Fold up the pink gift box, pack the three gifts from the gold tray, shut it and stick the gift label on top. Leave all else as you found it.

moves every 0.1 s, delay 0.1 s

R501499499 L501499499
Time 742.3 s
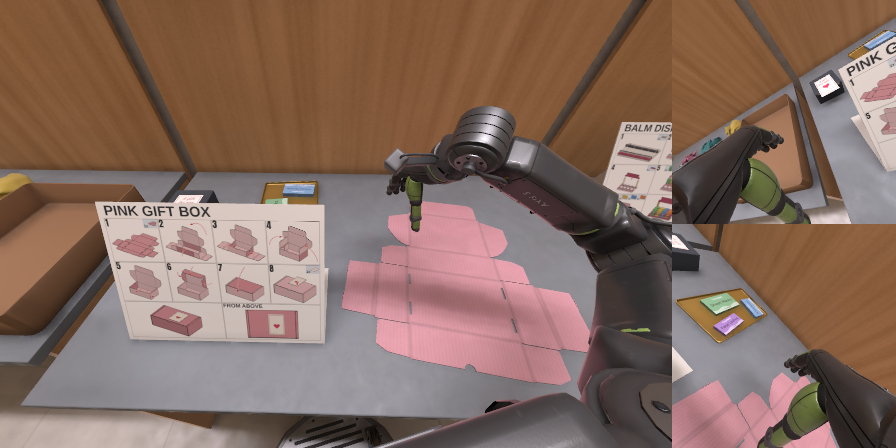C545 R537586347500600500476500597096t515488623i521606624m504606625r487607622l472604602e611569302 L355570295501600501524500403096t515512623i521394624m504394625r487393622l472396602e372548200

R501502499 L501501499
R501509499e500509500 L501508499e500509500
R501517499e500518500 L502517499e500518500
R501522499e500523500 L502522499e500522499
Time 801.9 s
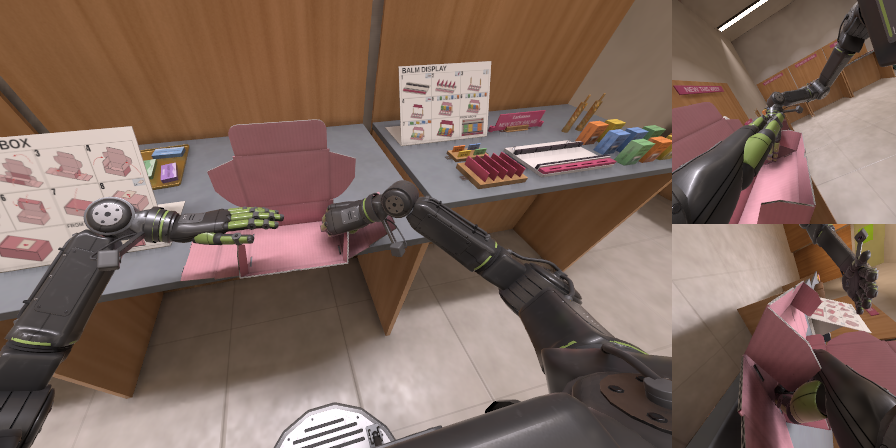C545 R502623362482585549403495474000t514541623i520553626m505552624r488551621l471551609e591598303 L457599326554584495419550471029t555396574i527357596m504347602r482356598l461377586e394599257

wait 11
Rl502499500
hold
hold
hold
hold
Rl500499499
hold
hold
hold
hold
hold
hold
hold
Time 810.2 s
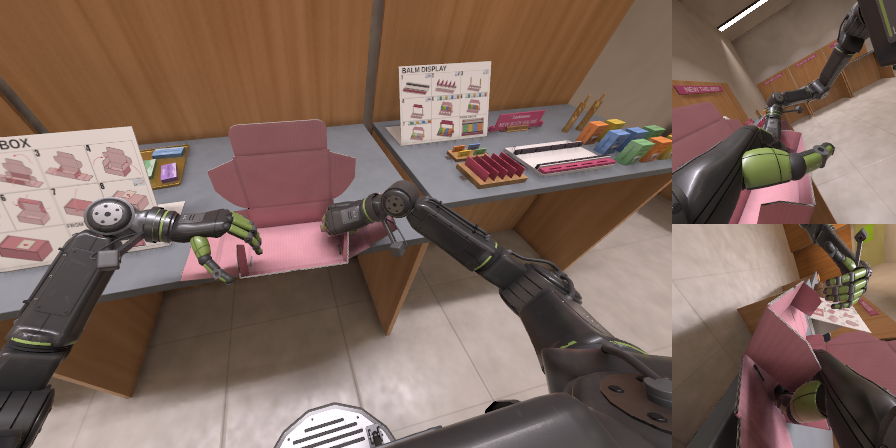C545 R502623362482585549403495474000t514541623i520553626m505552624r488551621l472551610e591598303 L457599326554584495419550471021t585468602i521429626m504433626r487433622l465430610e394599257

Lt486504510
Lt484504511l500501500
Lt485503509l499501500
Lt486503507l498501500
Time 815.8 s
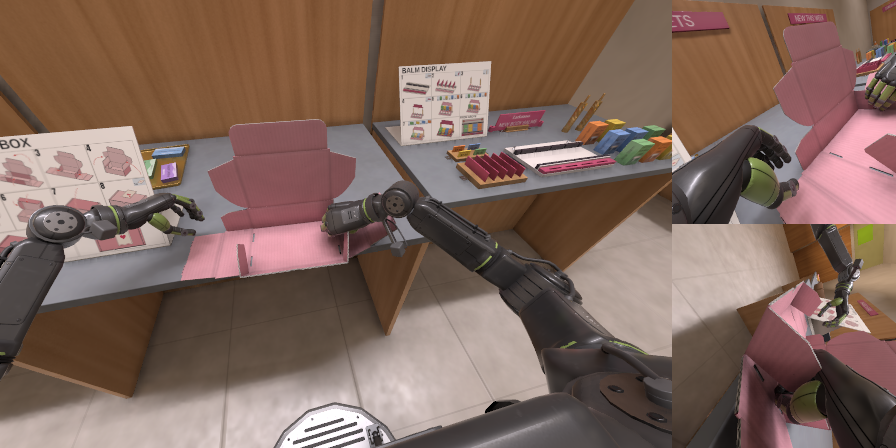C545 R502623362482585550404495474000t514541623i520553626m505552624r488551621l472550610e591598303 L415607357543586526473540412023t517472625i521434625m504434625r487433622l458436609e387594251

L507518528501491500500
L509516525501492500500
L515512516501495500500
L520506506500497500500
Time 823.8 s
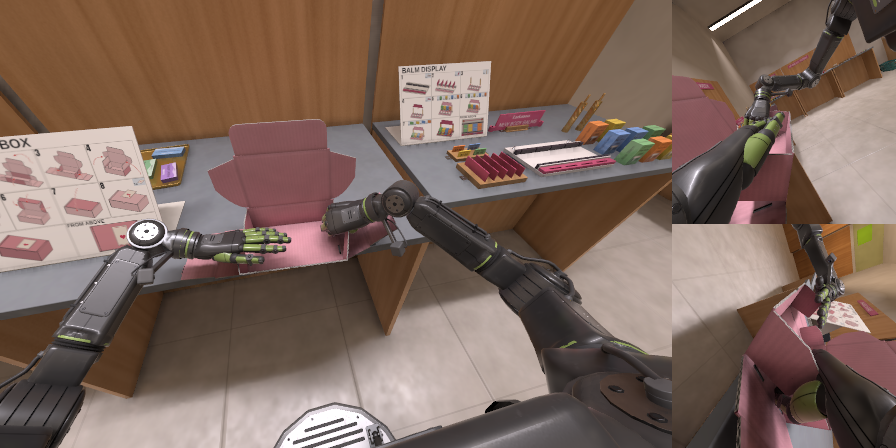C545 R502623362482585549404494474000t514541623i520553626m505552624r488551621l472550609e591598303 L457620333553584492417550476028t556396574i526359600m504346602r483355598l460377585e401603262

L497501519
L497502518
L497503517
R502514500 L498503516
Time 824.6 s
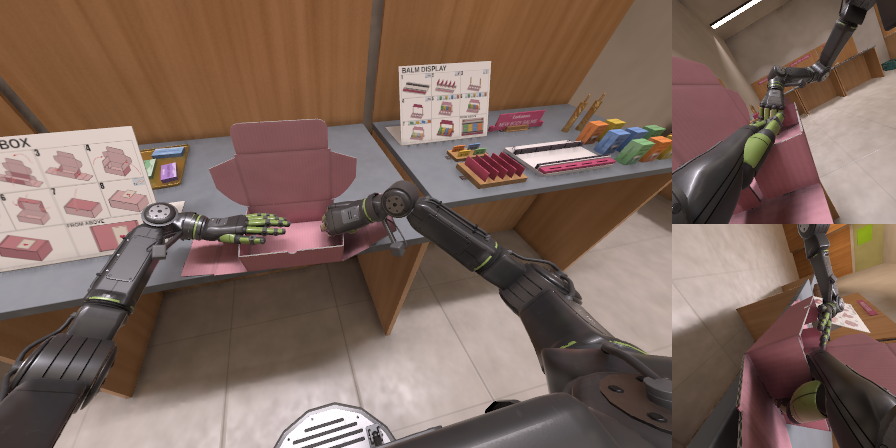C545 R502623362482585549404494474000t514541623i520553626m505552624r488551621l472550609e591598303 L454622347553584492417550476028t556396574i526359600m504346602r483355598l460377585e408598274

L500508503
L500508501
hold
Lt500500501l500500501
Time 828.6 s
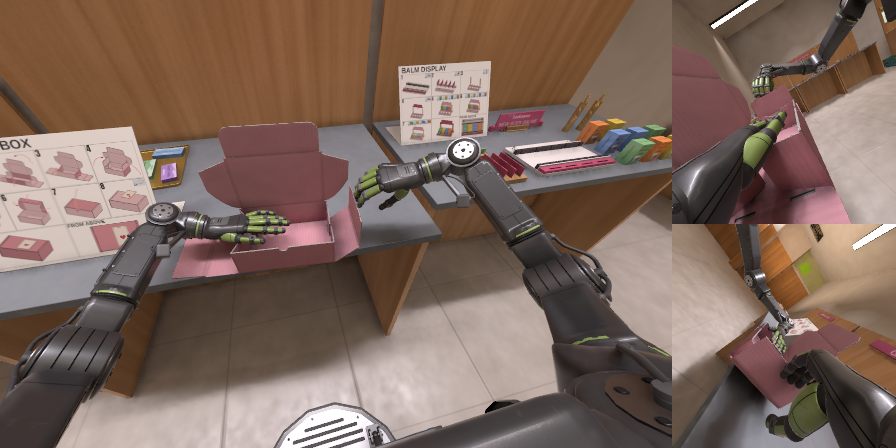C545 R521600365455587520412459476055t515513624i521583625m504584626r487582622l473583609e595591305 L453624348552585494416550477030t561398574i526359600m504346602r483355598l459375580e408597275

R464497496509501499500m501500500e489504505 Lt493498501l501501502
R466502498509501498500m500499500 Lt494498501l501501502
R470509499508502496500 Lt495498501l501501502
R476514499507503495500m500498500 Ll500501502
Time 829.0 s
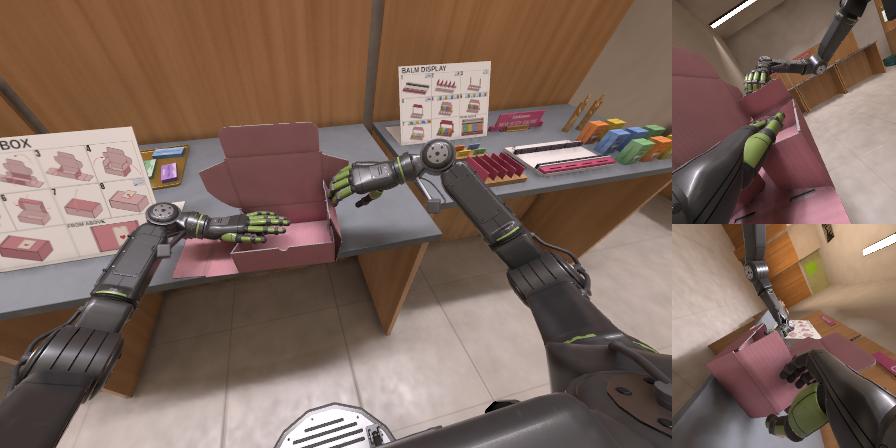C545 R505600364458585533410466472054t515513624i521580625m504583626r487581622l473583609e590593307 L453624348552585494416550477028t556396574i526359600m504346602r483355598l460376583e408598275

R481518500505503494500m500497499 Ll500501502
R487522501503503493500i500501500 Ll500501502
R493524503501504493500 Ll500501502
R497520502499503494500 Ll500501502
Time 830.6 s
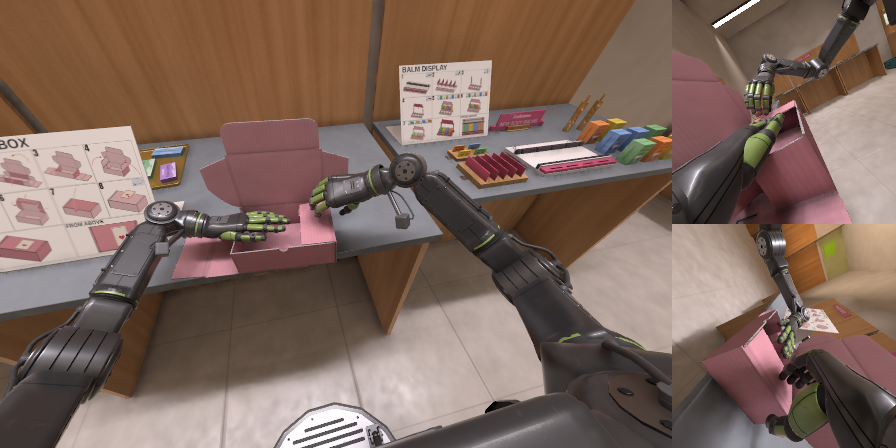C545 R496606363466586539407475474051t515513624i522577626m505580625r487581622l473583609e586595307 L454622347553584492417550476028t555396575i526359600m504346602r483355598l460378585e408597274

R493510499500500498500i500501500
R496513499499501496500i500502500 Ll500499500
R498510499i500503500 Ll500499499
R500506499500501498500
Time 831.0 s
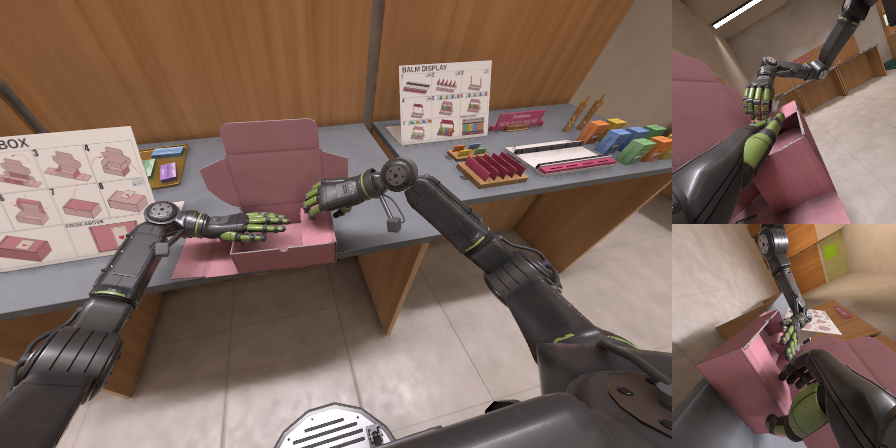C545 R494610363469587538406477474051t515513624i522579626m505580625r487581622l473583609e585596307 L454622347553584492417550476028t555396574i526359600m504346602r483355598l460377585e409597274

hold
R501501500 Ll500500499
hold
R502503500497500499500t500505500i499500500m499495500r500495500l500494500
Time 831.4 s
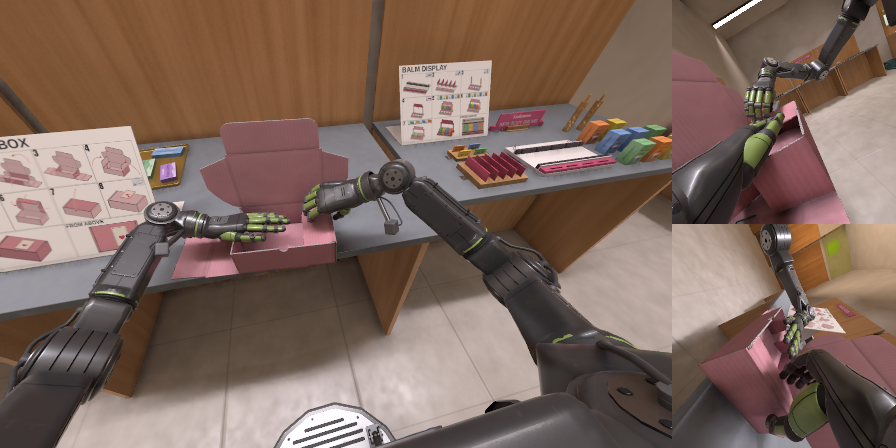C545 R494611363470587539406478475052t515513624i522581626m505580625r487581622l473583609e584596307 L454622347553584492417550476028t555396574i526359600m504346602r483355598l460378586e408598274

R504508500494501497500
R504512500492501496500t500505500m500495500r500495500l500495500
R504515499491501496500t500504500m500495500r500495500l500494500
R504516498491500496500t500504500i501500500m501500500r500494500 Ll499498496
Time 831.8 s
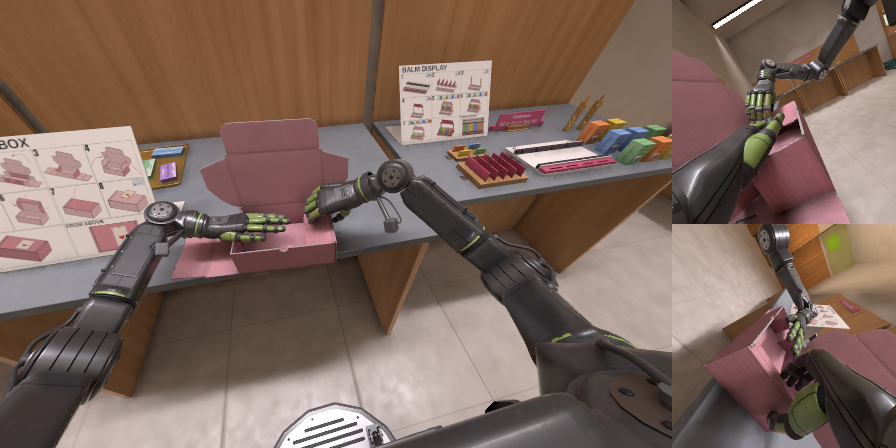C545 R495615363474592530405480478045t515518625i520581625m504575625r487575622l472576609e583595308 L454622347553584492417550476028t555396574i526359600m504346602r483355598l461379587e408598274

R504515498492500496500t500504500m500501500r500494500l500495500 Ll499498496
R504513499495500497500t500504500r500494500l500495500 Ll499498496
R504511499498500497500t500504500r500499500l500495500 L501500499l499497495
R504508499499499497500t500504500l500495500 Ll499497494
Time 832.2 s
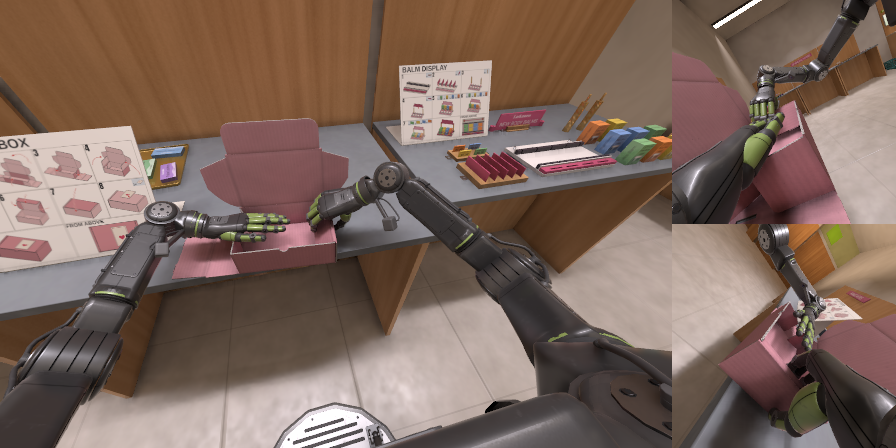C545 R497620362477595523404482479041t515522625i521581625m504576625r487570622l472570609e582596309 L454622347553584492417550476028t555396574i526359600m504346602r483355598l460378587e409598274

R504505500t500504500l500495500 Ll499496493
R504503500500500498500t500505500l500495500 Ll499496492
R504503500501500497500t500504500l501500500 Ll500496492
R503501500t500504500l500501500 Ll500496493
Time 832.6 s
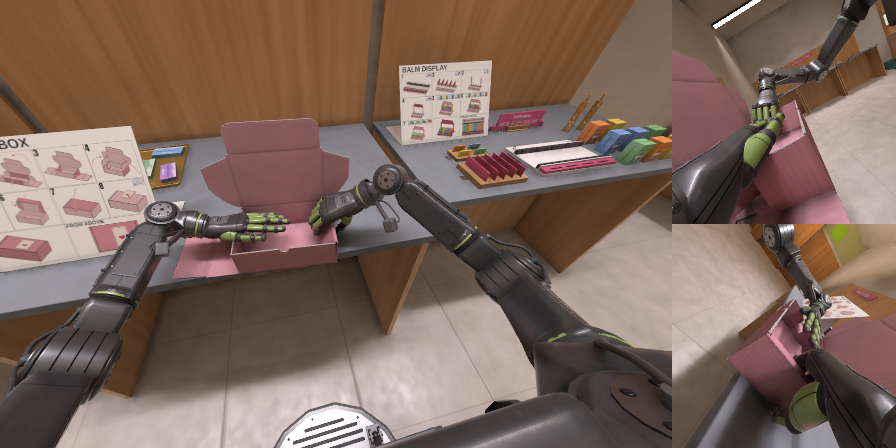C545 R498623362481596523403486478035t516528625i521581625m504576625r487571622l472565609e582595309 L454622347553584492417550476028t555396574i526359600m504346602r483355598l459375582e409598274

R503500500500500498500t499504500 Ll500497493
R503499500500500498500t499504500 Ll499497493
R503499500500500498500t500504500 Ll499497492
R504499499498499499500t500504500 Ll499497493
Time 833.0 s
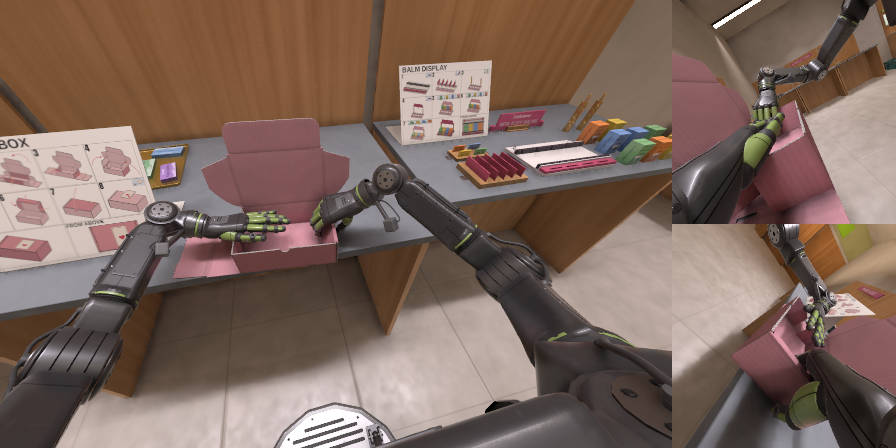C545 R499623363484596523403489478031t515533625i521581625m504576625r487572622l472567609e582595309 L454622347553584492417550476029t555396574i526359600m504346602r483355598l459372578e409597274

R504499499494499501500t500504500 Ll499498494
R503498499495499503500t500504500 Ll499499495
R503498500500499504500t500504500 Ll499499496
R503499501505499506500t500501500r500502499l500503500 Ll500500497
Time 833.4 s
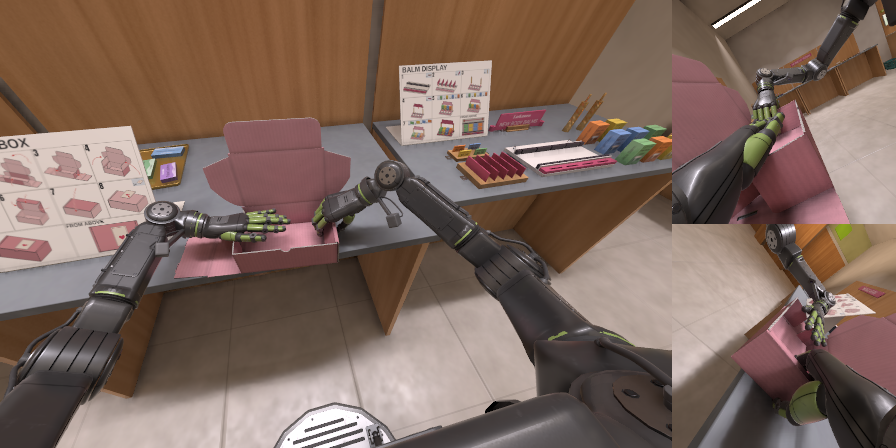C545 R500623362481597517404485477027t515536625i521581625m504576625r487572622l472568609e582595309 L454622347553584492417550476029t555396574i526358600m504346602r483355598l459371576e409597274

R502498501508499507500t501512495i500493499m500497499l501508500 Ll500500497
R502498501508499506500t503524489i499486498m500493498 Ll500500497
Rt504532483i499482497m500489497r501494499 Ll500500497
Rt503527486r501496499l500499500
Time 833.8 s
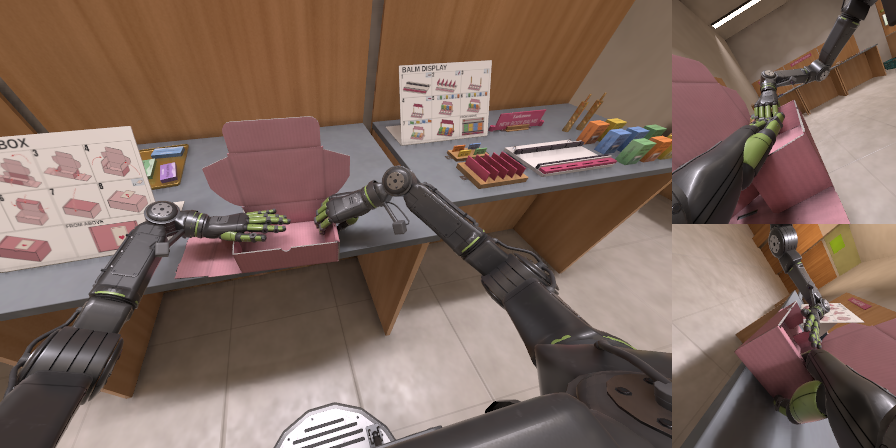C545 R501623363473593526406480473017t516543622i521576625m504574624r487573621l473575609e584597306 L454622347553584492417550476029t555396574i526358600m504346602r483355598l459371577e408597274

Ri500485497m501490498r500496499l500499500 Lt500500499l500500497
Rt503527486r500497500 Ll500502502
Rl500499500 Lt500499499l501503504
Rt503528486r500497500 Lt503500500l501503505
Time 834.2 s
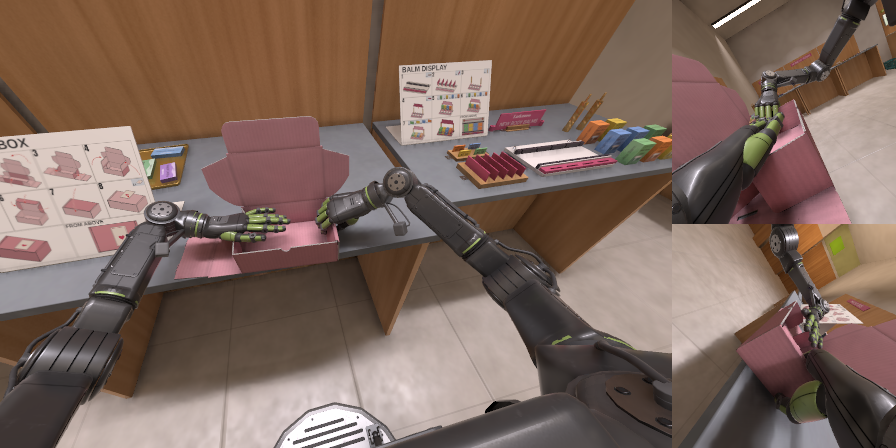C545 R501623363473593526406480474014t516543623i521573624m504571624r488571621l473574609e585597306 L454622347553584492417550476028t555396574i526358599m504346602r483355598l459372576e408598273

R499497497 Lt501500500l501502504
Ri499487498m500492498r500496499l500499500 Lt499500501l500501503
R499498498 Ll500501503
Ll500501503
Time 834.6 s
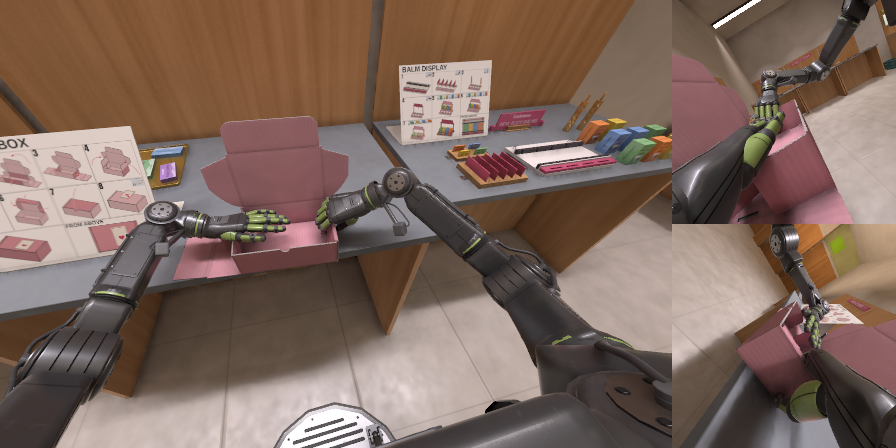C545 R501623363474593526405481474013t516543623i521571625m504570624r487570621l473573609e585597306 L454622347553584492417550476028t556396574i526358599m504346602r483355598l460375581e408598273

Lt501500500l500502503
Rt503528485i500489497m500494498r500499500l500499500 Ll500502503
R500498499502499503500 Lt499500500l500501501
R500498500506499505500 Ll500501501
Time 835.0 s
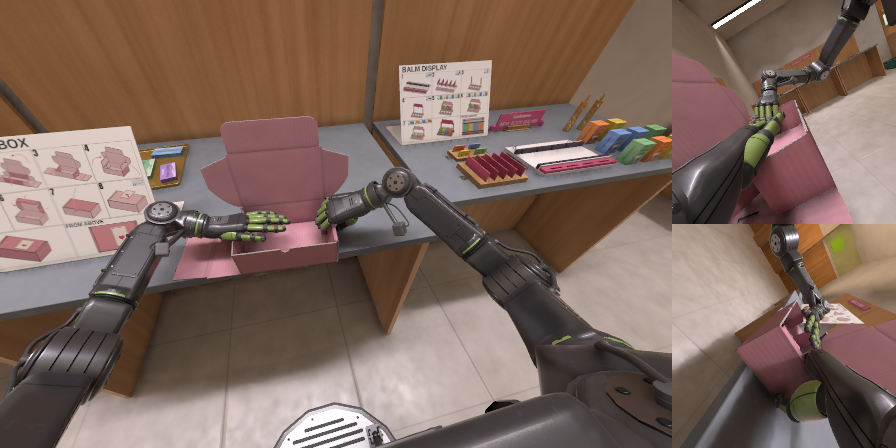C545 R501623363473592527406480473012t516543623i521571625m504570624r487569621l473572609e585597306 L454622347553584492417550476029t556396574i526358599m504346602r483355598l460377584e408598273

R500498500506499504500 Lt499500500
R500497498498500500500 Li501498497l500501501
R500497497490501496500
R499498496486501494500
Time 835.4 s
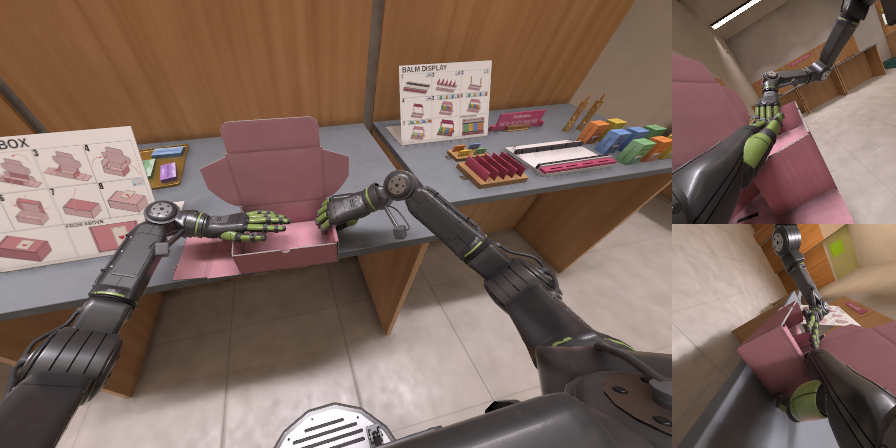C545 R500622363474593526405481474012t516543623i522571624m504570624r487570621l473572609e584596307 L454622347553585493417550476028t555396574i526358600m504346602r483355598l460378585e408598274

R499499496490500496500t503528485i499488497m500492498r500496499l499499500 Lt499500500
R500498498501499503500 Lt500500501l501500501
R501498500508499507500
R501498500506499505500t503527486r501496499l500498500 Lt501500500l501501501
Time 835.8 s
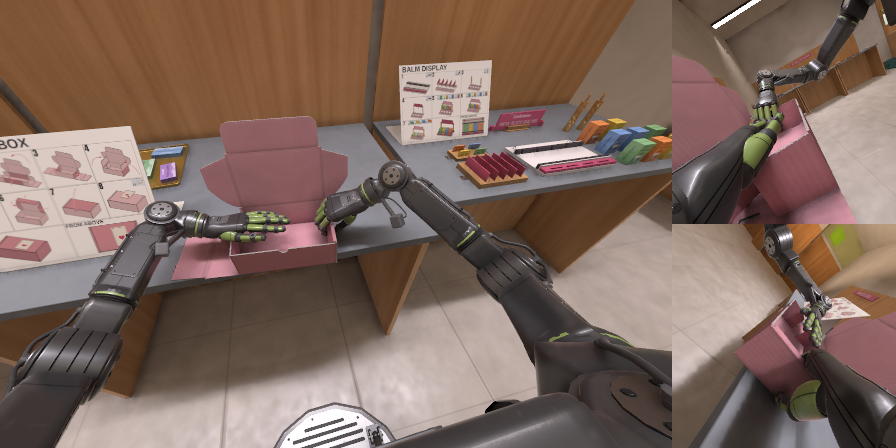C545 R501623362475594521405480475009t516545623i521569624m504568624r487568621l472571609e584596307 L454622347553584493417550476028t556396575i527359600m504346602r483355598l461377585e408598273

R500497500503499503500 Ll500500501
hold
hold
R500498499503499502500 Ll499500499
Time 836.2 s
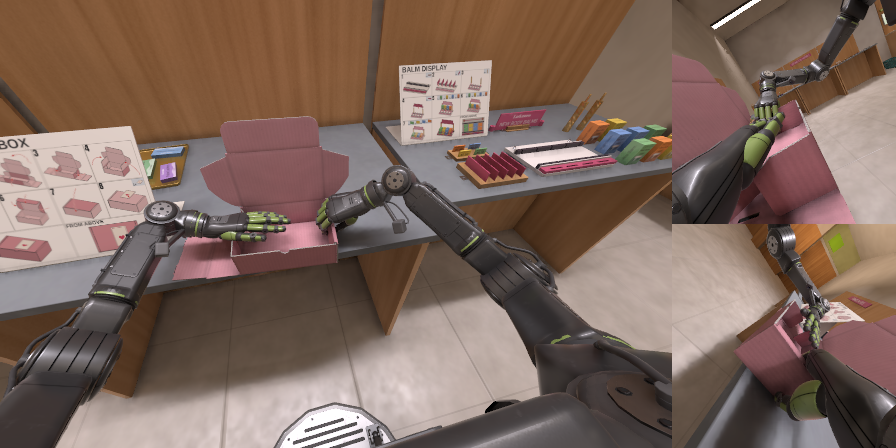C545 R501623363475594523405480475008t516544623i521568624m504567624r488567621l472570609e584597307 L454622347553585493417550477028t556396574i527359600m504346602r483355598l461377586e408598273

R499499500509500502500 Ll499500500
R498500501516501501500e511504492
R498501501518501500500 Le499496503
R499501501516501500500t501528486i499490498m500493498l500498500 Ll501502502
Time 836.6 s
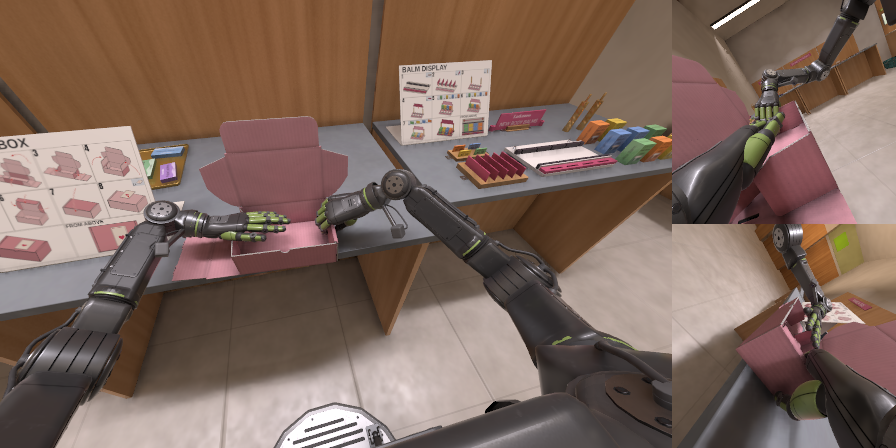C545 R500623364476590536405485474007t517546623i521567624m504567624r488567621l472570609e587597305 L454622347553585493417550476028t556396574i527359600m504346602r483355598l460377585e408597273

R499504501513501501500 Ll501503503
R499509501510500501500 Ll501502502
R499514501507500500500 Ll500499498
R499518501t500529483i499488497
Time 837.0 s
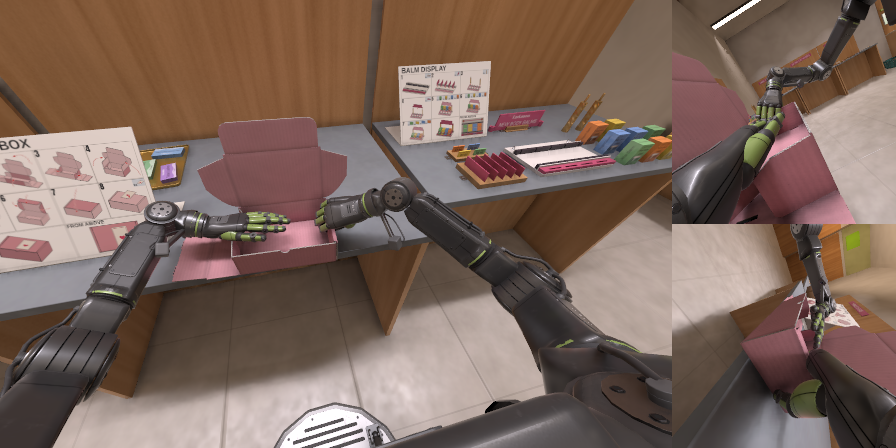C545 R500623366477584548404489474006t520546623i521567624m504567625r488567621l473568609e588598304 L454622348553585493417550476028t556396574i527359600m504346602r483355598l461379587e407597275

R499520501 Ll499498497
R499522501
R500522500
R500521500
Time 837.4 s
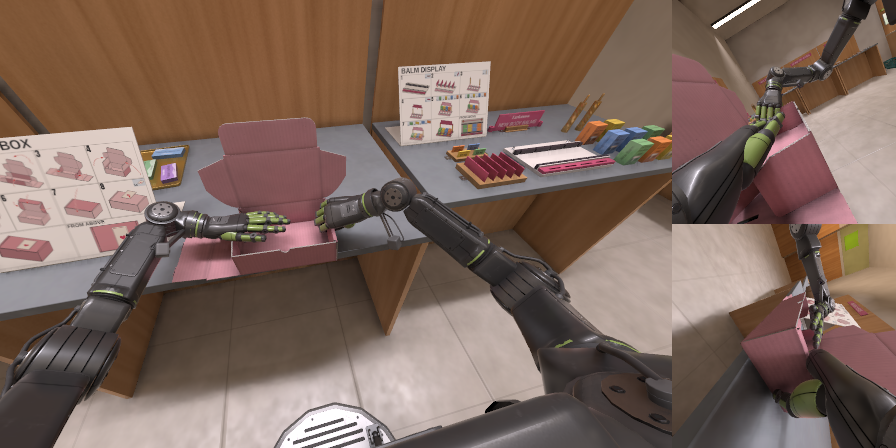C545 R500623366476585546404487474006t520546623i521567624m504567625r488568621l473569609e587598305 L454623348553584493417550476028t556396574i527359600m504346602r483355598l460377584e408597275

R500518500
R499514499506500499500
R499511499504500499500
R499508499503500499500
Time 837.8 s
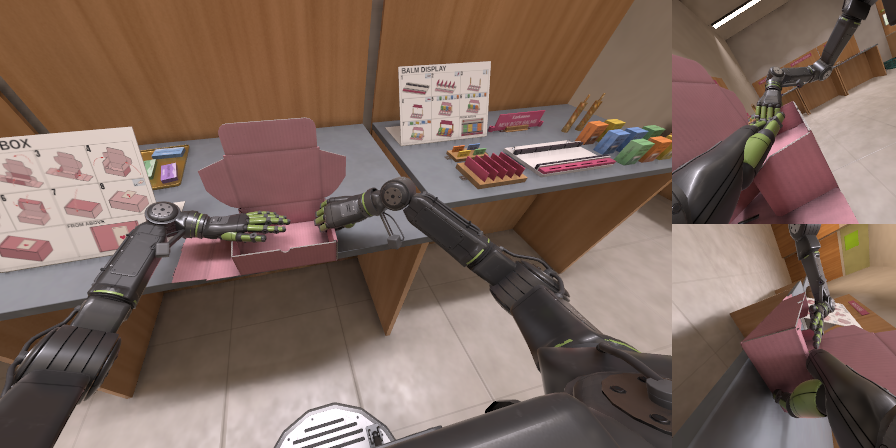C545 R500623366477586545404488474006t520546623i521567624m504567625r488568621l473569609e587598305 L454623348553584492417550476028t556396574i527359600m504346602r483355598l460377584e408597274

R499506498
hold
Ll501500501
hold
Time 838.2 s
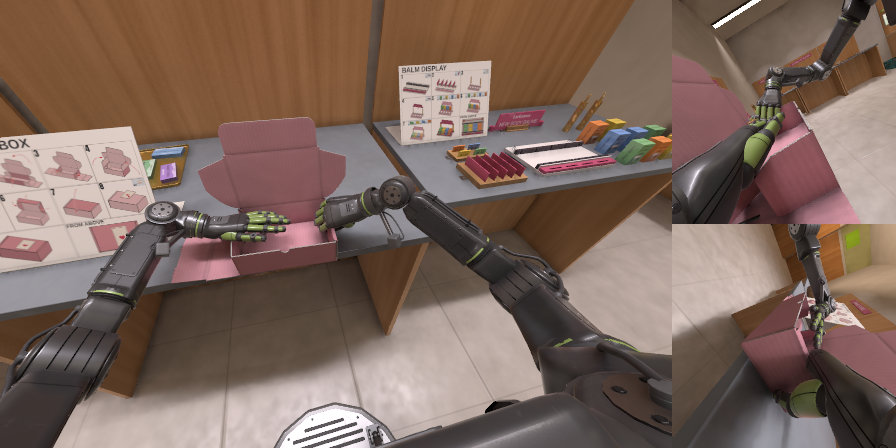C545 R500623365477587545404488474006t519547623i520567624m504567625r488568621l472569609e587598304 L454623348553584492417550476028t556396574i527359600m504346602r483355598l460377584e407597274

R499506499503499500500
R500503501500496502500
R500499502497493504500
R501497502494493506500 Ll499500500
